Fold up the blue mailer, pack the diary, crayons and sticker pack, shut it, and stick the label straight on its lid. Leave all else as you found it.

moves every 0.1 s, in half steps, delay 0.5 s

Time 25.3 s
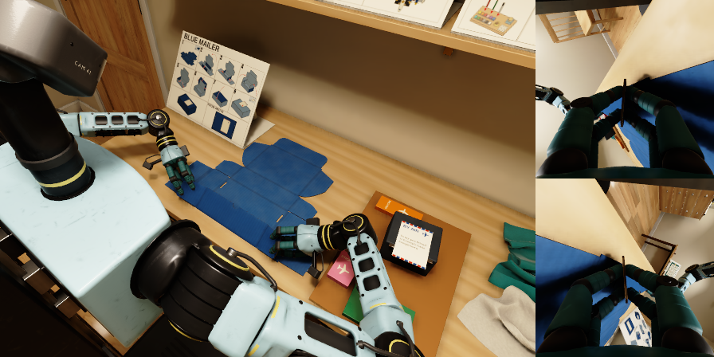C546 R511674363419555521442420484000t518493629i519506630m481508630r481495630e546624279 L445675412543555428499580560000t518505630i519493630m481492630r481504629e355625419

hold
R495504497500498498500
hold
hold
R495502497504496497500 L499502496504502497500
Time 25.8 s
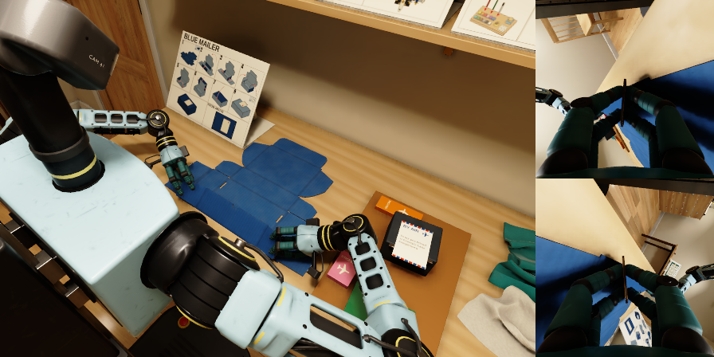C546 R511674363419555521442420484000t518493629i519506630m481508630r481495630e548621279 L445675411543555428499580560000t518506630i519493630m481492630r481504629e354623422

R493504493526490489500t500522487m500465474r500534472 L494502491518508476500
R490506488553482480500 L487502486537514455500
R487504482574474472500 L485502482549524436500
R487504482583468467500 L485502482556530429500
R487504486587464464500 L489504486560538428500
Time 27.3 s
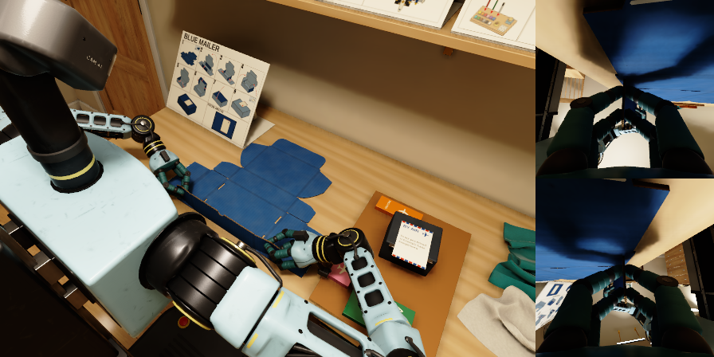C546 R509674360424557531460497408000t518493630i519505630m481507629r481495630e546616271 L443675409553556437576503565000t518505630i519493630m481492630r481505630e346616418

R492504479511524496500 L484498489508474490500
R491506461516556499500 L466500480505442485500
R487508453518568501500 L461502477505430483500
R490508465514552501500 L472504481502448487500
L486502490501470494500
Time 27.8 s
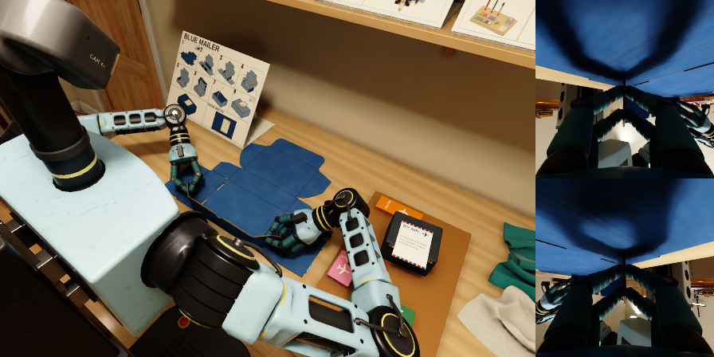C546 R509674366421562499507508401000t518493630i519506630m481506629r481494630e547630291 L448674411522562424597492522000t518505630i519493630m481493630r481505630e365631424

hold
hold
hold
R498504498502500498500 L502500498502500500500
Rt501522486m499467476r499536470
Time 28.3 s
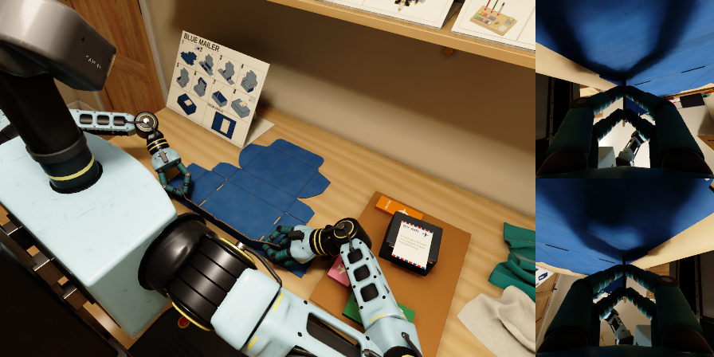C546 R508674360427561530476517405000t518493630i519505630m481506629r481494630e546618273 L443674408550561439584483552000t518506630i519494630m481493630r481505630e347619419

hold
hold
Rt500512494i500481488m500482490r500521487 L500500498t500486493i500521488m500520489r500482490
R500504498t499500500i500499500m500499500r500500501 Lt500501500i500501500m500499500r500499500
R500502498t500498500i500502500m500502500r500498500 L498498500t500502500i500498500m500498500r500502500
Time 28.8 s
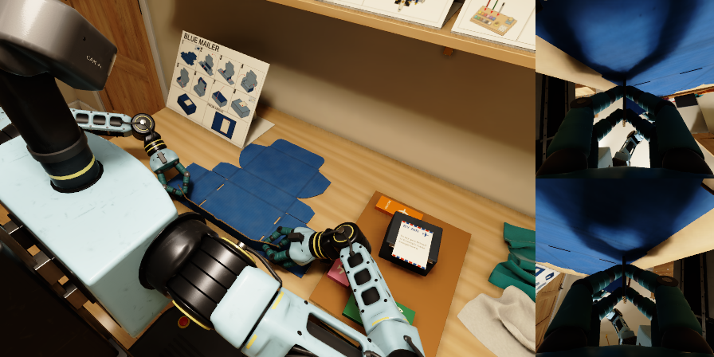C546 R508674360427561532473517405000t518493630i519505630m481506629r481494630e546616271 L443674408552561440582483554000t518506630i519494630m481493630r481505630e346617418

R502502498t500496500i500504500m500504500r500496500 L498496500t500504500i500496500m500496500r500504500
R504498497t500490500i500511500m500511500r500488499 L496494503t500511500i500490500m500490500r500511500
R507492495t500488500i500514500m500514500r500486499 L493492505t500513500i500485500m500486500r500514500
R515486491t500492501i500510501m500509501r500490500 L486486513i500489500m500491501r500511500
R522480488 L481480518t500504500i500495500r500505500
R534472484500500500500t500499501m500501501 L474472525r500502500
R542466482496504503500 L472468534496498503500
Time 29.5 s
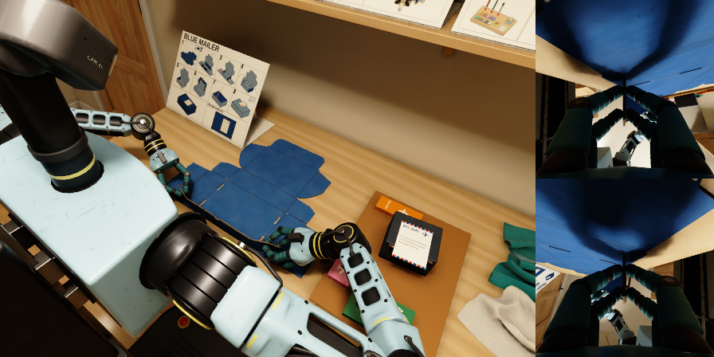C546 R508674360428561532473517405002t518490630i519508630m481509630r481491631e546616270 L443674409552561440582482554002t518509631i519490630m481490630r481508631e345616418

R546474498484518511500 L485474543486482513500
R546484516467534520500 L503484550472466525500
R547494532454548527500 L516494554462452535500
R546498538448554528500 L522498555457446540500
R546500538446556528500 L523500557455444543500
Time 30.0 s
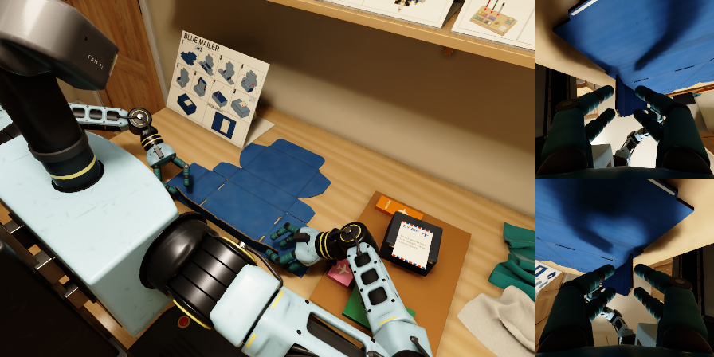C546 R512671359428561532473518405025t518479631i519521631m481521631r481479631e546612269 L440671412552561441582482554027t518521631i519478630m481479631r481521631e344612418

R546500538446556528500 L522500555455444543500
R544500539447554530500 L524500555457444542500
R542502543447556530500 L528502552457444542500
R537506546447556530500 L533504549457444542500
R531508549446556528500 L538508544457444542500
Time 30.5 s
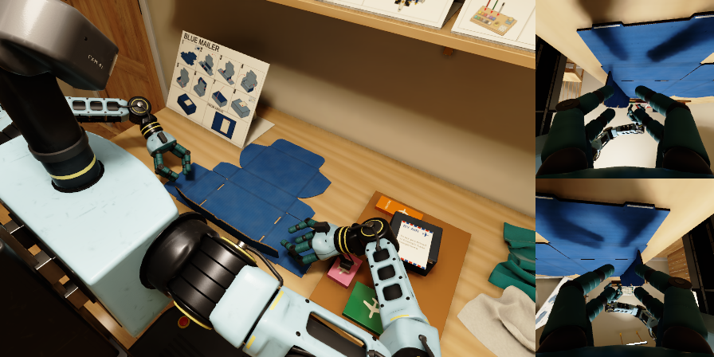C546 R522668362428559536450492414026t518479631i519521631m481521631r481479631e547613271 L440667422556559442568508573026t518521631i519478630m481479631r481521631e345613419

R526512552446556528500 L542512541457444542500
R524514555446556528500 L546514540457444542500
R523516557446556528500 L548516538457444542500
R523516557446556528500 L548516538457444542500i500501501
R521516557446556528500 L548516538457444542500
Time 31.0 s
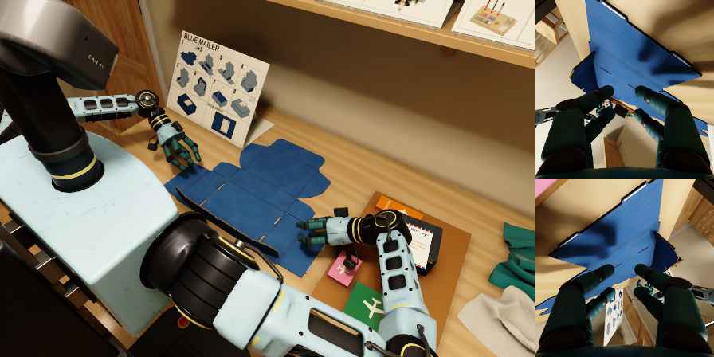C546 R532668371430559541429450450026t518479631i519521631m481521631r481479631e548619277 L446668434560559446526550583026t518521631i519478630m481479631r481521631e351619422

R520514553448554528500 L545514537458446540500
R513508538463538519500 L531510525471462530500
L516504511485478517500
hold
hold
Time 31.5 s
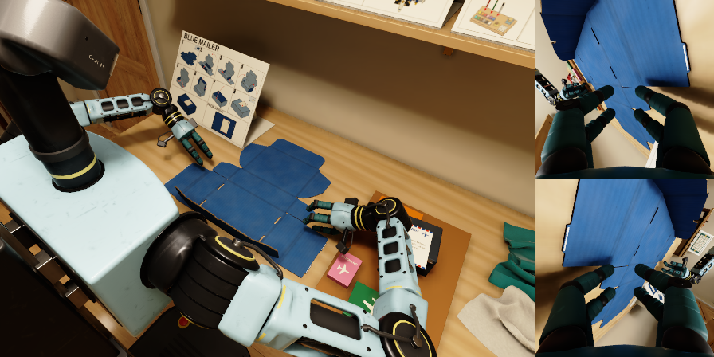C546 R537671383435562544433426504026t518479631i519521631m481521631r481479631e549624287 L456671443562562451476574563026t518521631i519478631m481479631r481521631e360625426

R500500498500502500500
hold
hold
R494514499502502500500t500502499i500497499m500497499r500502499 L499514494502500498500t500498500i500504499m500503500r500497500
R490526500t500506498i500491498m500491498r500508498 L500528490t500494499i500510497m500509498r500492498
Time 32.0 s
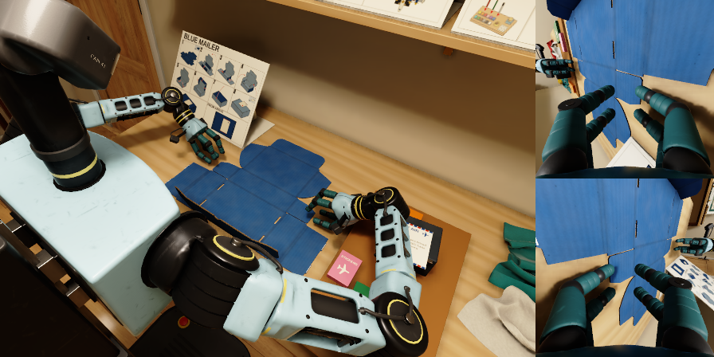C546 R540673390437564544448423538026t518479631i519521631m481521631r481479631e549626295 L462673448561564454448576538026t518521631i519479631m481479631r481521631e367626428

R488530500502502498500t500502499i500497499m500497499r500502499 L502530489t500498499i500504499m500503499r500497499
R490524502t500505499i500493498m500493498r500507498 L504524491t500501500i500498500m500499500r500501500
R489512504t500498501i500503501m500503501r500498501 L508514490t500502501i500496501m500497501r500503501
R487504506r500498502 L510506490
R485500507 L512502488
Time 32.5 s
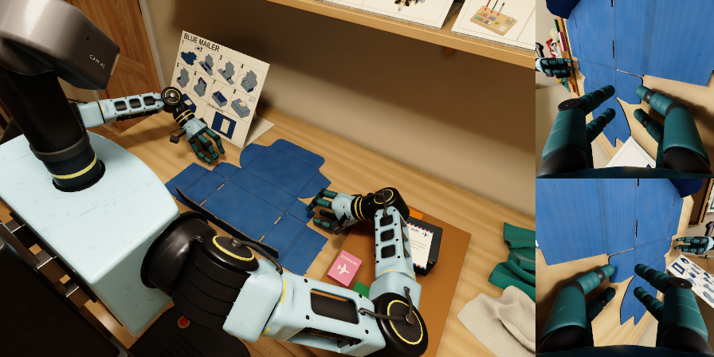C546 R540673390438564545449423538026t518479631i519521631m481521631r481479631e549626294 L462673448561565454448576538025t518521631i519479631m481479631r481521631e367626428

R487500506r500498501 L510500490r500501501
R491500506t500499501 L508500490
R491498506 L508498490t500501500r500501501
R491496506 L508496490
R491494506 L507494493
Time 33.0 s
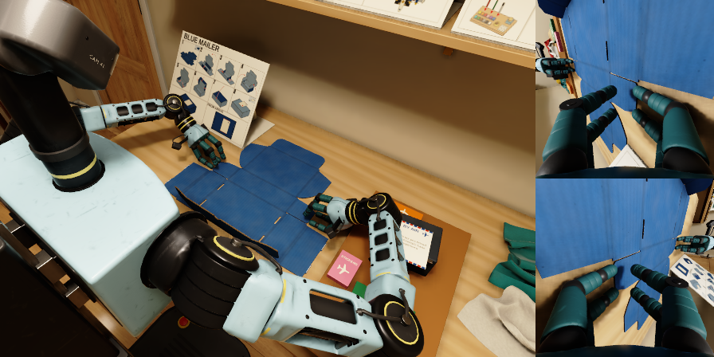C546 R538678391439564546448423538017t518483630i519515630m481515630r481484630e548628295 L463678446562564455448577538020t518518631i519482630m481482631r481518630e368628427

R491488504 L507488493i500501500m500501500r500498500
R491482504 L508482490t500495499i500506499m500507498r500492498
R487474506t500504499r500504499 L510474488t500492498i500508498m500509497r500489497
R483468507t500504499i500499500m500499500r500504499 L512468486
R480464512t500508498i500494499m500494499r500509498 L517464483
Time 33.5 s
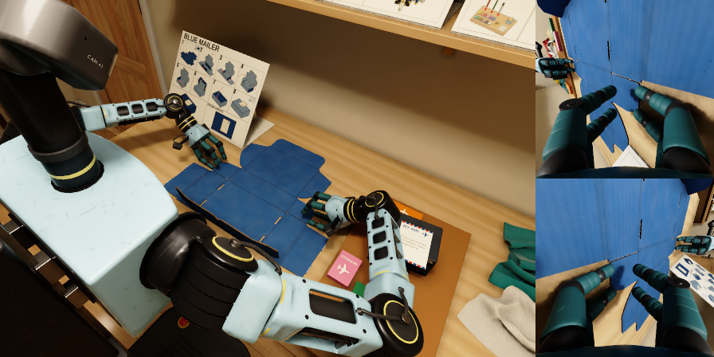C546 R537677392439565545448424539023t518479631i519518631m481518631r481480631e549627295 L464677446561565455448576539023t518521631i519482631m481481631r481521631e368628428

R474462515t500509498i500492498m500492498r500512497 L522464478t500494499i500502499r500490498
R471466518t500510497i500492497m500492497r500513496 L526468477
R469472520t500508498i500494498m500494498r500512497 L526474475i500499501m500498501r500496500
R473482517t500505499i500496498m500496498r500509497 L523484480t500503501i500497501m500496501r500501501
R480490512t500499501i500501500m500501500r500502500 L515490483t500505502i500496501m500495502r500504502
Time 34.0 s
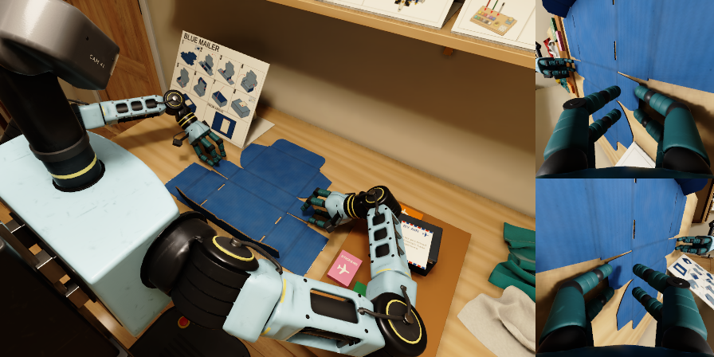C546 R537674392440566545447425539026t518476632i519518631m481518631r481476632e549626295 L465673445561565456447576539016t518520631i519488629m481488629r481520631e367627428

R498498498t500495503i500503501m500503501r500497502 L501498494t500506502i500496501r500505502
R514506487t500493503i500505502m500505502r500494502 L487506504i500496501m500497501r500505502
R526522477t500493503i500505502m500505502r500494502 L474522515t500505502m500497501
R530536474i500505502m500505502r500495502 L467538520t500504502
R528552477t500494502i500506502m500506502r500494502 L469552520i500498500r500502501
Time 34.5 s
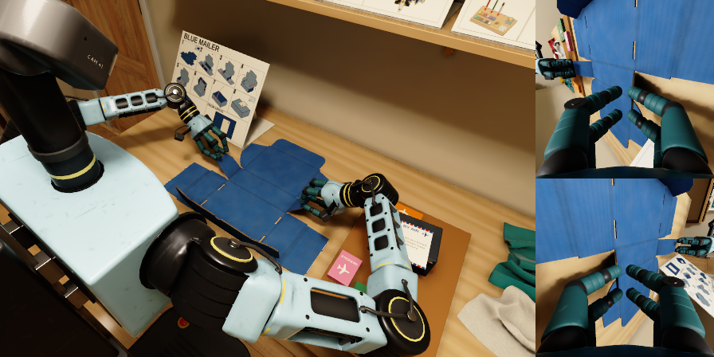C546 R533666395439565545447424539003t518490627i519509628m481509628r481491628e550624296 L468666443562565456448576539006t518511628i519488629m481488629r481511628e368625429

R523558482t500496501m500505501 L474558515t500502501i500497501m500497501r500503501
R512546488t500498501 L483546509
Lm500498500
Ri500501500
hold
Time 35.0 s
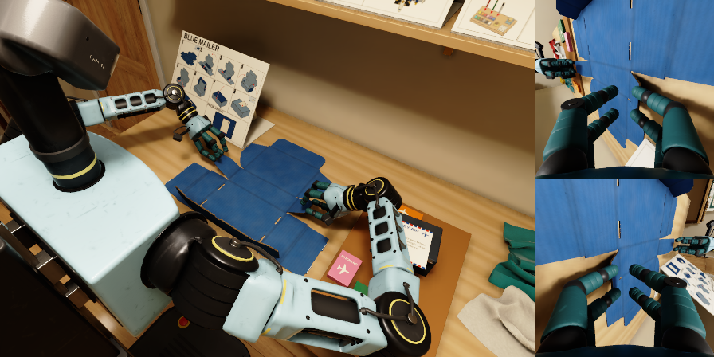C546 R535668393439565545448424538013t518485630i519513630m481513630r481486629e550625294 L467668444562564455448576538016t518516630i519484630m481484630r481516630e367625429

R500500498
hold
R495500505 L507500493
R482500515500498500500 L521502482500498500500
R476502525494480503500 L533502478497514505500
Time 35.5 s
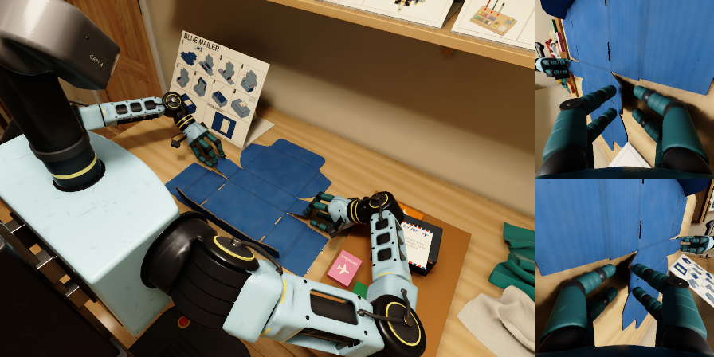C546 R539677391438564546448423538022t518481631i519518631m481519631r481482631e549627294 L463677447562564454449577538021t518519631i519481631m481481631r481518631e367628428

R477500531485452507500 L537502481490546512500
R485500529479430510500 L533500492483568517500
R492498526475424511500 L526500499481576520500
R495498517475426511500 L517498503483574519500
R495494507481444508500 L508494499488556514500
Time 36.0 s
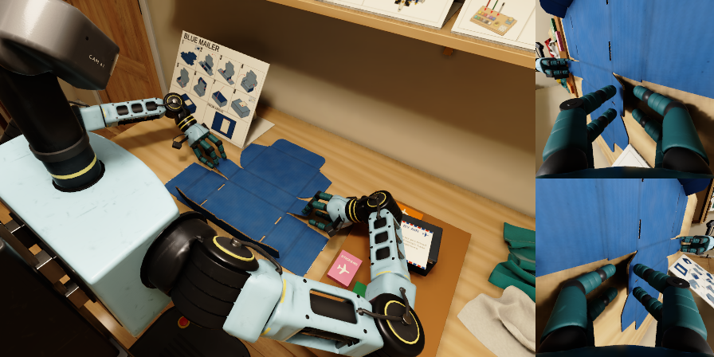C546 R537677392438564545448424538022t518481631i519519631m481519631r481481631e549627295 L465677445562564455448577538021t518519631i519481631m481481631r481519631e368628428

Rr500497501 L501494496494534509500r500504501
R495494497496486501500r500496501
R495496495 Lr500504501
hold
Lr500503501
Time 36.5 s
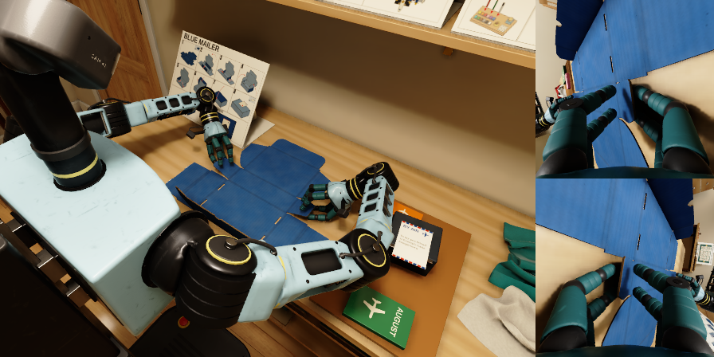C546 R535678397422562503440423522022t518481631i519519631m481519631r481484630e544627325 L470678444527562427460577551021t518519631i519481631m481481631r481516630e396628432

Lr500503501
hold
Lr500504501
Rr500498501
R495500497
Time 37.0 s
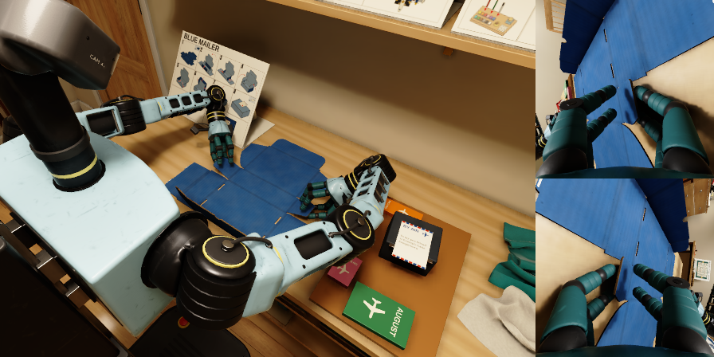C546 R535677396421561493439423519022t518481631i519519631m481519631r481481631e539624337 L470677444518562423463577553021t518519631i519481631m481481631r481518631e408625432

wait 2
Lr500505502
hold
Rt500506500i500495500m500495500r500504501 Lt500494500i500505500m500504500r500497501
Rr500504500 Lr500495500
Rt500506500i500495500m500495500r500505500 Lt500494500i500505500m500504500r500494500
Rt500506500i500495500m500495500r500506500 Lt500494500i500505500m500504500r500494500
Rt500506500i500495500m500495500r500506500 Lt500494500i500505500m500504500r500494500
Rt500506500i500495500m500495500r500506500 Lt500494500i500505500m500504500r500494500
Rt500506500i500495500m500495500r500506500 Lt500495500i500505500m500504501r500494500
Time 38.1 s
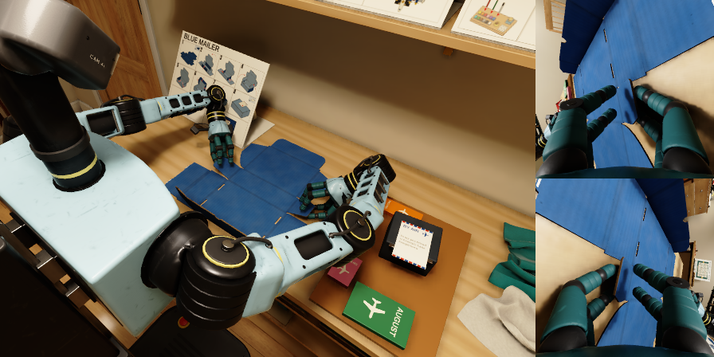C546 R535677396421561493439423519020t518482631i519518631m481518631r481482631e540624336 L470677444518562423463576553019t518518631i519482631m481481631r481518631e408625432

Ri500499500m500495500r500501500 Li500501499m500504500r500499499
Rt500501499m500495500r500500499 Lt500499499i500501499m500505500
Rt500509496i500486494m500490495r500514494 L499498496m500506500
Rt500519489i500471483m500476485r500529483 Lt500496499i500504499m500502499r500496499
Rt500527482i500461471m500466473r500539471 Lt500485493i500520491m500517491r500479490
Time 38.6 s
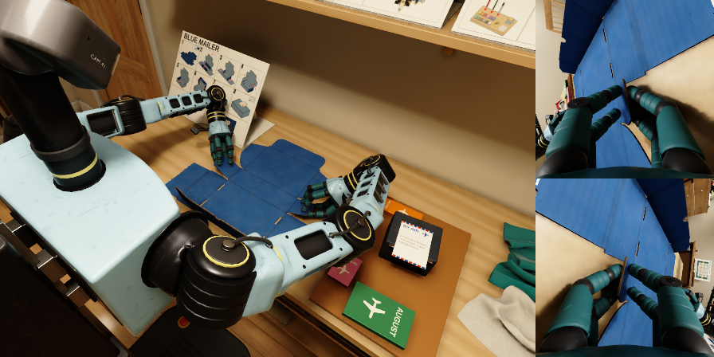C546 R535677396421561493439423519004t518491632i519511631m481511631r481489632e540624336 L470677444518562423463576553003t518509632i519489631m481487631r481511632e408625432

Rt500526482i500461470m500465473r500539470 Lt500476486i500532479m500530479r500466478
Rm500466473 Lt500473481i500539470m500536471r500462470
R499498496 Lt500474482i500538471m500535472r500463471
R499498496502498498500 L498496498502500498500
R497496494505500495500 L495496497505500495500m500534473
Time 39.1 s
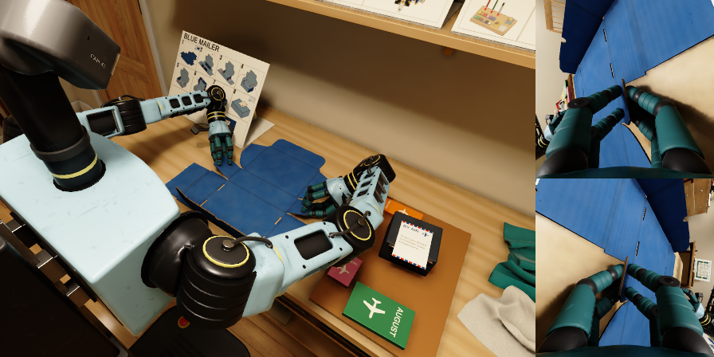C546 R535677396421561493439423519000t518495631i519509631m481506631r481492631e540624336 L470677444518562423463576553001t518507631i519489631m481493632r481510631e408625432

R495492493517500491500 L495492493514498487500
R492488487532502486500 L492486489524498475500
R489484482548502483500 L487484484531498460500
R486484476562500483500 L482484479537500447500
R485486474572494483500 L480486477539506436500
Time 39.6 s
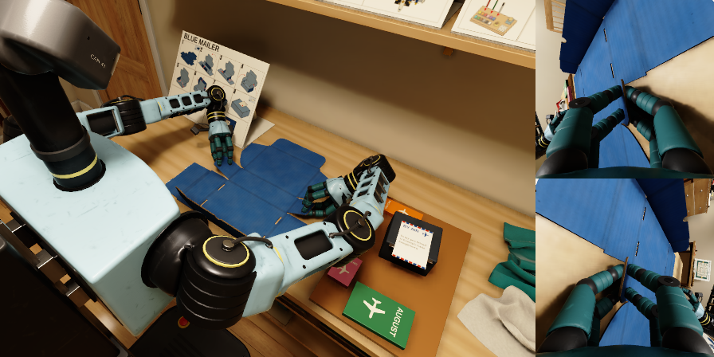C546 R535677397421561494439423518000t519496631i519509631m481505630r481493631e540624336 L470677444518562423464577553000t518504631i519491631m481494630r481507631e408625432

R485490472578488484500 L480490477540512432500
R485494474580482483500 L480494477540516430500
R485498474580478481500 L482496479542522429500
R486500478580470479500 L482498481544530429500
R488502480579464476500 L485500482546538431500
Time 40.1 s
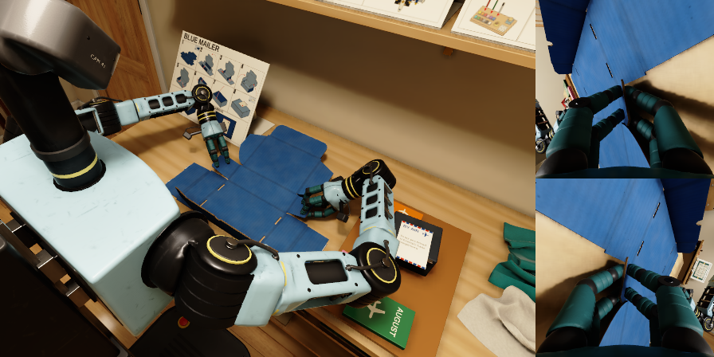C546 R534676395427568510432427501000t519496631i519508631m481505630r481493631e547627318 L468676442532568434477573565000t518503630i519491630m481494630r481507631e390628433

R489502484578458470500 L489502484553542433500t500476484
R491504485578456461500 L491504485562542438500
R490504488577456455500 L494504487569542441500
R490504490574456448500 L494502487572544446500
R488502490569458443500 L494500487576544450500
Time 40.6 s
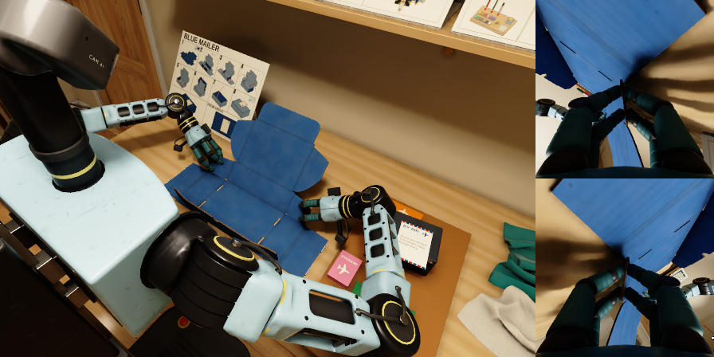C546 R531674390433562540427453451000t519496630i519509631m481505630r481493631e548629296 L464674438559562449524547585000t518503630i519491631m481494630r481507631e368629427

R488502490566460439500 L496502487579542455500
R486502490564462436500 L495500485582538459500
R486502488561466432500 L495500483583534463500
R486504488557472431500 L494502481581528467500
R486506488551478434500 L494504481576522472500
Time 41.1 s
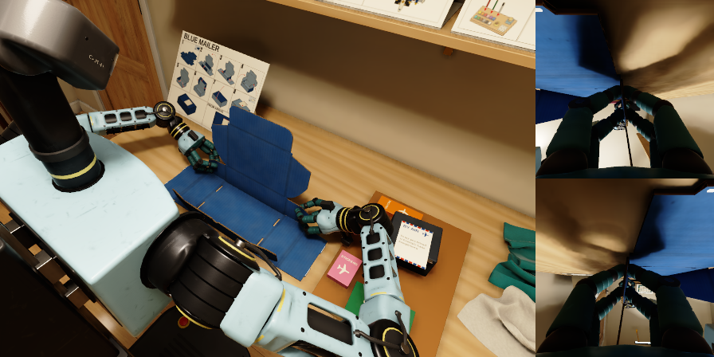C546 R530674387436556553443511419000t519496630i519509631m481505630r481493631e546630286 L462674436570556455559490580000t519503630i519491631m481494630r481507630e360630422

R486506490543484445500 L495504483565516478500i500538471r500465473
R488506492531490458500t500524484i500461470r500536472 L496504487550510483500
R491504496518496474500
R496504499 L499502496513500496500
hold
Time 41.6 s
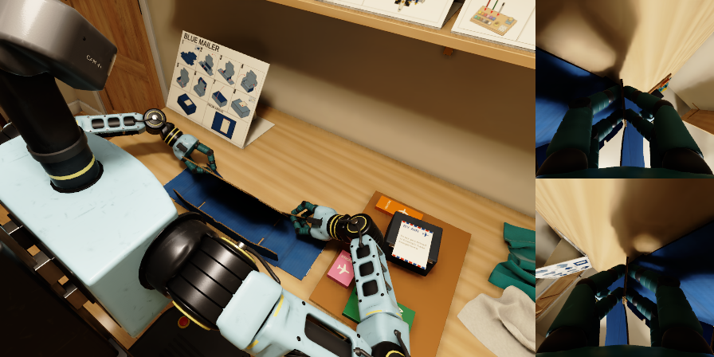C546 R528674385446556562477562425000t519496630i519509631m481506630r481494630e544628277 L461674434576556468565438545000t518503630i519491631m481494630r481506630e353628418

hold
R498504500500502498500 L500504498
hold
hold
Li500539470m500535472r500466474
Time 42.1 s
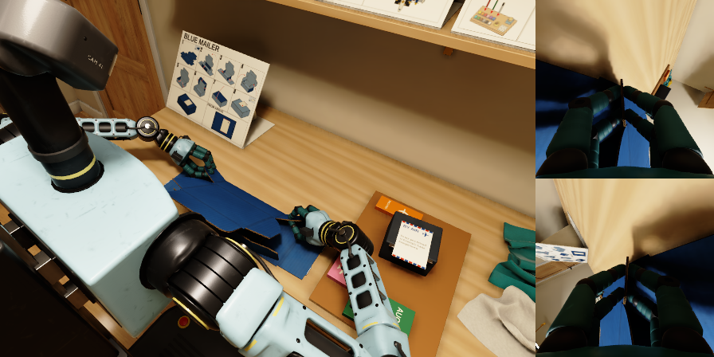C546 R526674384456555570502579439000t519497630i519509631m481506630r481494630e543624272 L461674432581555480558421517000t518503630i519491631m481493630r481506630e347625416

R500506502 L502504500 B499500500
R503506506 L505504503 B497500500
R504504509 L507504507 B495500500
R506504513 L508504511 B493500500
R509504517 L511504514 B492499500
R512504520 L513504518 B490499500
R514506524i500461469m500465473r500536474 L518504521 B489499501
R517504525 L519504525 B488499501
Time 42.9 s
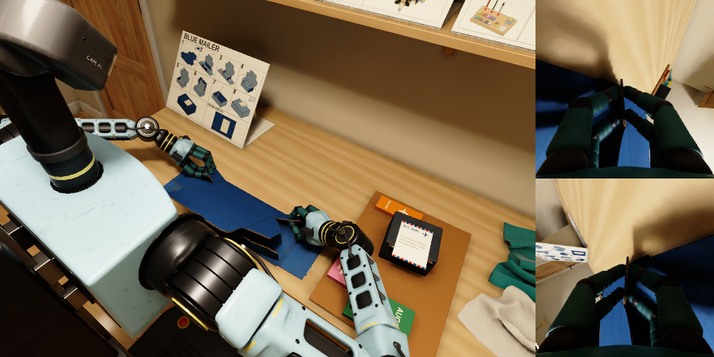C546 R526674384455555570503579439000t519497630i519509631m481506630r481494630e543625272 L461674432581555480558420517000t518503630i519491631m481494630r481506630e347625415

R518504529 L521504527 B487499500
R520506531 L522504531 B485499500
R520504533 L524504532 B485499500
R522504533 L526504532 B485499500
R523504535500504498500 L526504534 B484499501
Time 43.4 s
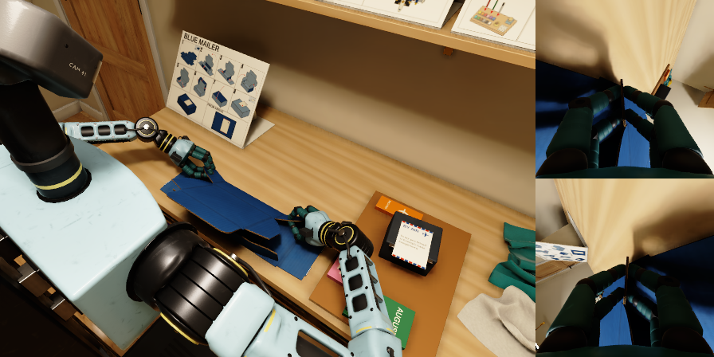C546 R526674384455555570503579439000t519497630i519509631m481506630r481494630e540628271 L460674431581555480558420517000t518503630i519491631m481494630r481506630e347628412

R525504536 L526504534502500500500 B484499501
R523504536 L526504534i500539469r500466475 B484500500
R523504536 L526504534 B484500500
R523504535 L524504534500498502500 B485499501
R520504533 L524504532 B486499501
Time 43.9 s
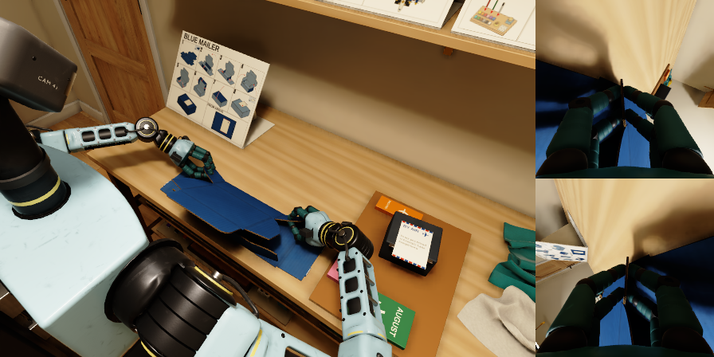C546 R526674383455555570503580439000t519497630i519509631m481506630r481494630e536632271 L460674431581555480558420517000t518503630i519491631m481494630r481506630e349632407

R520506533 L522504531 B487499500
R518504531 L519504529 B488499500
R517504527i500460468m500465472 L519504525 B489499500
R515504526 L518504523 B490500500
R514504522 L516504520 B492500501
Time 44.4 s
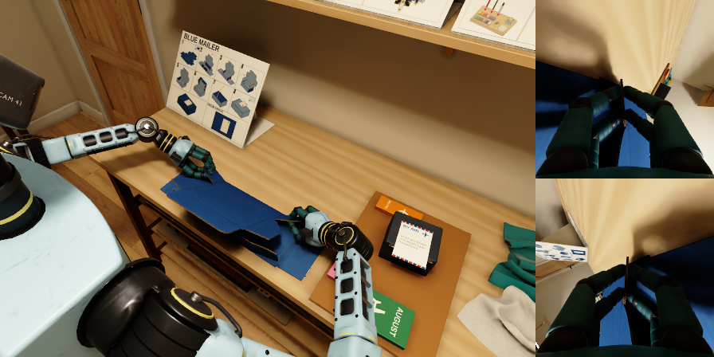C546 R526674384455555570503580440000t519497630i519509631m481506630r481494630e531635271 L460674431581555479558420516000t518503630i519491631m481494630r481506630e352636402

R509504519 L513504516 B494499501
R507504515 L510504512 B495499500
R506504509
Lt500477485r500466476
L504504501
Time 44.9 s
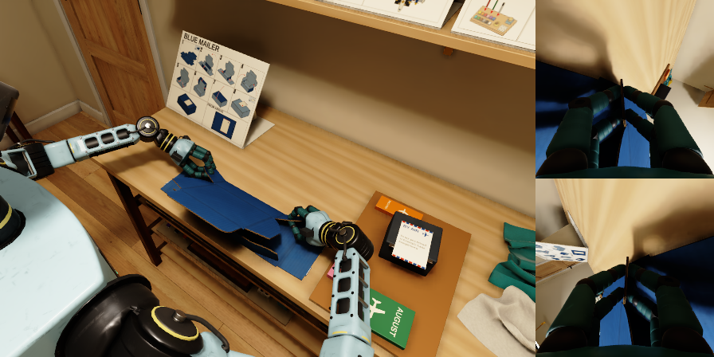C546 R526674384455555570503580440000t519497630i519509631m481506630r481494630e528637273 L461674432581555479558420516000t518503630i519491631m481494630r481506630e354637398

hold
hold
hold
R500500498500500500500 L500500498500500500500
B503508500
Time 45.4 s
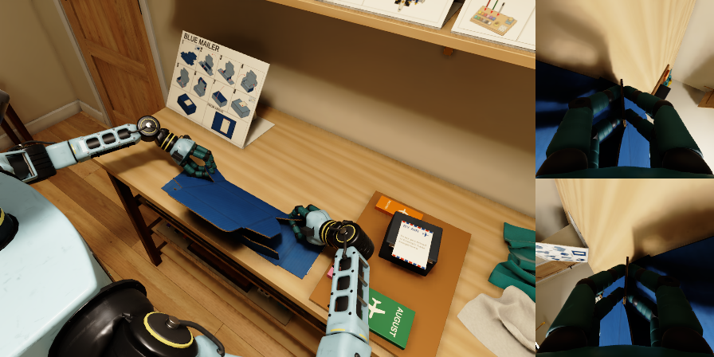C546 R527674385455555571503580440000t519496630i519509631m481506630r481494630e527637274 L461674432581555479558420516000t518503630i519491631m481494630r481506630e356638397

B508522499
R495500505 B514535498
B517542498
B516543499
L500498498 B513535499
B508521499
Li501539468m501536472
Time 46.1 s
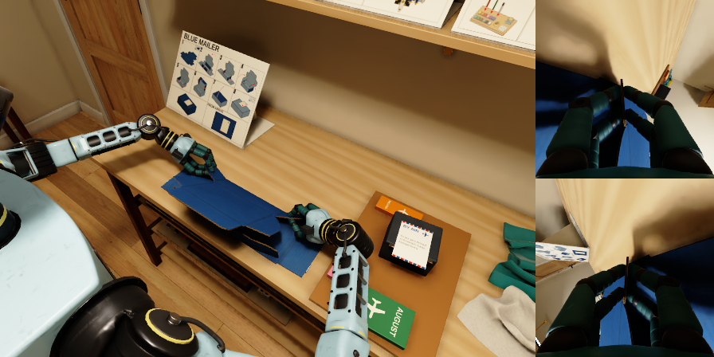C546 R526674387454554571502580440000t519496630i519509631m481506630r481494630e524637278 L460674435581555479559421516000t518503630i519491631m481494630r481506630e354638401

L506498491
hold
hold
Rt500523485i500460467r500535474
L498500502502498500500
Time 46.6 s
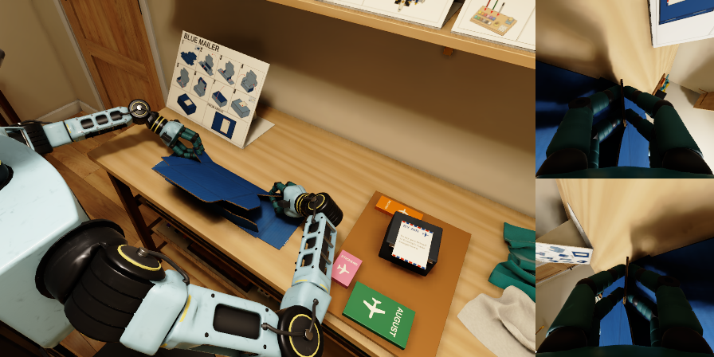C546 R513674405455555570502579439000t519496630i519509631m481506630r481494630e513637294 L448675454581554478558420517000t518503630i519491631m481494630r481506630e343637419

hold
L500500498
hold
hold
R504500499482510524500 L502500502474490511500
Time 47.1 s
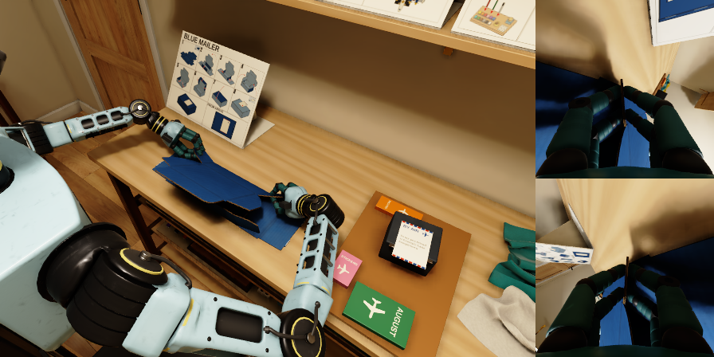C546 R514674405455555571502580440000t519496630i519509631m481506630r481494630e513637294 L449674453581555478558420516000t518503630i519491631m481494630r481506630e344638419

R508502501463520545500 L507502505445482522500
R511502504451528564500 L510500508424474530500
R512502508443532569500 L508500511417468533500
R510500508441538570500 L508500509417462535500
R505500507439542568500 L505500507419458537500
